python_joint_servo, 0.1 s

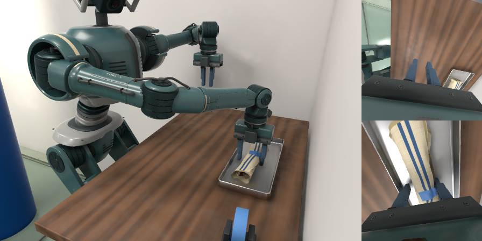R joints 81 -3 -90 49 -98 84 -35, 550 35 18, 1 0 -100, 100 -3 1, 60. L joints 111 77 -94 136 -75 98 -31, 302 282 176, 1 0 -100, 100 0 1, 23. Torso joints 333. Base. Camera 665 -711 460, -40 83 -39, 90 44 0
right.servo_j([1.408, -0.057, -1.570, 0.864, -1.708, 1.473, -0.613])
right.gripper.move(0.060)
left.servo_j([1.939, 1.348, -1.647, 2.367, -1.317, 1.705, -0.538])
left.gripper.move(0.023)
torso.move(0.333)
base.move(0.000, 0.000, 0.000)

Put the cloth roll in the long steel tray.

right.servo_j([1.409, -0.056, -1.570, 0.869, -1.708, 1.475, -0.609])
